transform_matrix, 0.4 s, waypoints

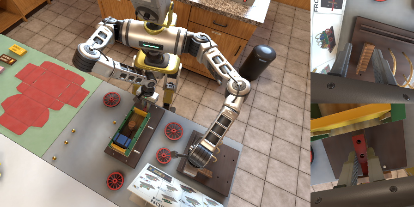R 295 14 90, 21 -5 -98, -25 -97 0, 17. L 559 284 144, -1 0 -100, -98 20 1, 36. Base. Camera 721 146 953, -47 -9 -88, -22 97 2
right matrix: 0.947 -0.246 0.205 0.295 -0.241 -0.969 -0.052 0.014 0.211 0.000 -0.977 0.090; gripper: 0.017
left matrix: -0.200 -0.980 -0.006 0.559 -0.980 0.200 0.000 0.284 0.001 0.006 -1.000 0.144; gripper: 0.036
base: 0.000 0.000 0.000

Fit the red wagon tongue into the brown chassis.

right matrix: 0.947 -0.246 0.206 0.295 -0.240 -0.969 -0.051 0.015 0.212 -0.001 -0.977 0.081; gripper: 0.008
